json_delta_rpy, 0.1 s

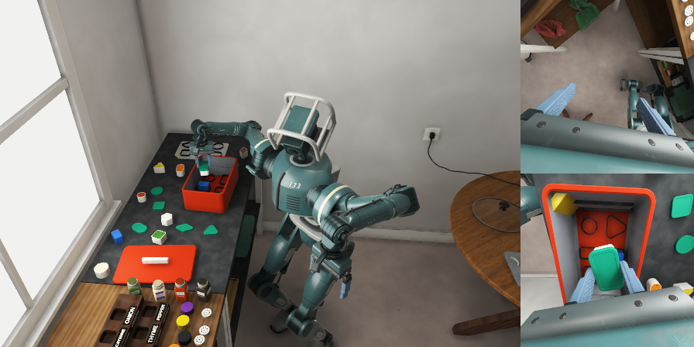R 191 -525 185, 0 1 -100, 85 -53 -1, 45. L 345 468 368, 0 0 -100, 0 -100 0, 110. Base. Camera 989 1018 1351, -48 -65 -58, -79 61 -2

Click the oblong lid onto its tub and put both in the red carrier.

{"right": {"grip": 0.32}, "base": {"forward": 0.0, "left": 0.0, "turn_left": -0.7}}
